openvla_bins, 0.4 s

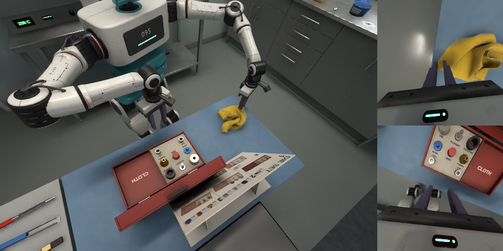R -133 -14 774, -2 55 83, -69 60 -41, 50. L 311 -116 1007, -2 56 83, -63 64 -44, 18. Base. Camera 783, 2 -55 -83

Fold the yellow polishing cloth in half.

128 128 128 128 128 128 99 121 135 123 127 128 128 22 128 128 128
